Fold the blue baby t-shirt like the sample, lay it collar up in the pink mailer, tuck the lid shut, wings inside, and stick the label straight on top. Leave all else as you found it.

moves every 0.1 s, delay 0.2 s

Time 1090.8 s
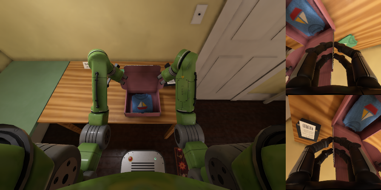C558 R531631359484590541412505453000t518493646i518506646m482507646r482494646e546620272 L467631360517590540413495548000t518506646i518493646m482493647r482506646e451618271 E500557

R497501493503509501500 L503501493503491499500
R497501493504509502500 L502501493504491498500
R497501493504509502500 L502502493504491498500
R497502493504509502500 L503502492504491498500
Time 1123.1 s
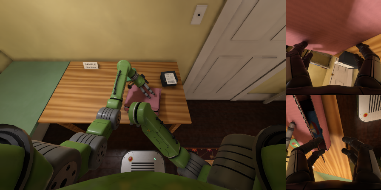C558 R491652310489593535471531409034t518473644i518523644m482523644r482477644e548630242 L509664365559581495476524594124t519565647i518426644m482432647r482568646e458626293 E500557

R502502510502499501500t500482502i500522503m500521503r500479503 Lt500497501i500509503
R502502510502499501500t500491500 L500503498502500500500t500499501i500509503
R502502510502500501500 L500503498502501500500t500500501
R502501510503500501500i500502500 Lt500501500i500508502
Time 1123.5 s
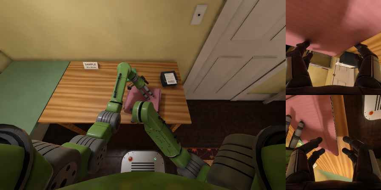C558 R492653315486591539471534410064t518459647i518539647m482539647r482461647e548632242 L509665364558581498477519596115t518562648i518431646m482432647r482568646e458628291 E500557

R502501509503500501500 L500501498t500501500
R502502508502500501500 L500501498502500500500t500502499
R502504508502500501500 Lt500502499
R502505508502500501500 Lt500502499
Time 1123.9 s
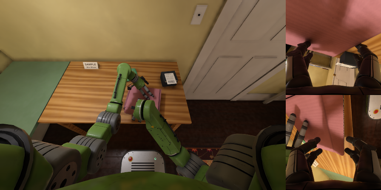C558 R493654320485589542471537412066t518459647i518541647m482540646r482459647e548633243 L509666364558582498478517596115t518564648i518433647m482432647r482568646e458628290 E500557

R501506507502500501500 Lt500503499
R502508506502500501500 Li500504501
R502507505i500497500 Li500501501
R501505504502500500500i500495500 Li500498500
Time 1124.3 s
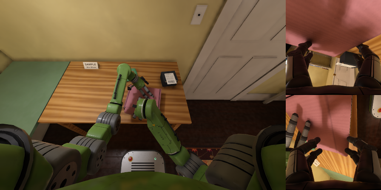C558 R494656323484588544471538412069t518459647i518544647m482541646r482459647e548635242 L509666364558581499478517596115t518568646i518437648m482432647r482568646e458628290 E500557

R500503503i500493500 Li500495499
Ri500491500 Lt500496501i500495498
Ri500490500
Ri500489500 Lt501494502
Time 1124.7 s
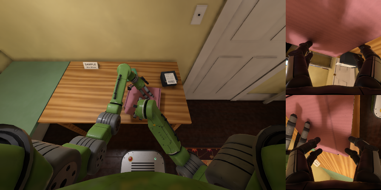C558 R494658324484588545470539413072t518459647i518547646m482541646r482459647e548635242 L509666364558582499478516596120t518572645i518435648m482432647r482568646e458628290 E500557

Ri500487500
R500498501i500486500 Lt501493502
R500496501i500485500
R501496502501499500500i500485499 Lt500492502
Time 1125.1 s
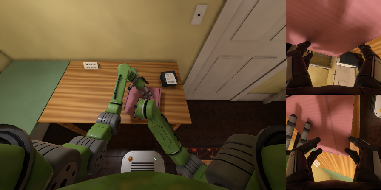C558 R494658324484588545470539413072t518459647i518546647m482541646r482459647e548635242 L509666364558582499479516596123t518571646i518432646m482432647r482568646e458628290 E500557

R502497502i500484499
R503499503501499500500i500483499 Lt501491502
R505501504502498500500i500482499 Lt501491503
R504503503502498500500i500481499 Lt501490503
